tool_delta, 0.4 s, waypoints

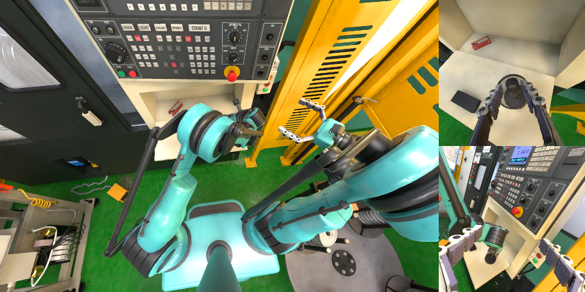R 243 489 373, -76 7 64, 62 -22 75, 116. L 37 768 552, -42 74 52, 77 0 64, 42. Camera 1712, 0 89 45, 100 0 0

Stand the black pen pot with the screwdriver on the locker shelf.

R500499500500500500500 L492490479481501522553
